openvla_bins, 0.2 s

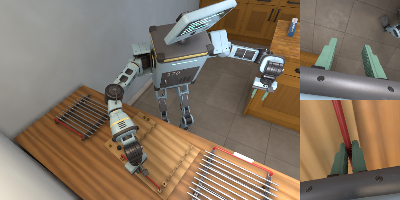R -61 374 898, 7 70 71, -65 57 -50, 9. L 665 -20 1036, 7 70 72, -88 -30 38, 46. Base. Camera 1754, -8 -70 -71

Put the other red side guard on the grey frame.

128 128 128 128 128 128 0 128 128 128 128 128 128 30 128 128 128
